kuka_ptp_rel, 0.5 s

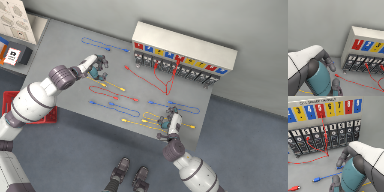R joints 44 43 -69 121 8 -62 111, 577 -6 117, 18 57 -80, 95 -33 -1, 15, tips 24 33 133, 26 83 135, 9 54 93. L joints 23 63 -14 112 63 -60 66, 640 363 269, 11 -61 -79, -90 -39 18, 13, tips 24 -34 134, 26 -82 135, 9 -54 92. Torso joints 566. Base. Camera 463 57 1286, 14 7 -99, 43 -90 -1

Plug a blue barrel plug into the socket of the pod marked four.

R: PTP_REL {A1 -2.42, A2 -9.34, A3 -1.10, A4 -9.22, A5 -7.80, A6 -2.24, A7 3.82}
R: GRIP(14.7)
L: PTP_REL {A1 -21.06, A2 10.46, A3 14.05, A4 0.27, A5 16.77, A6 14.41, A7 -20.11}
L: GRIP(13.1)
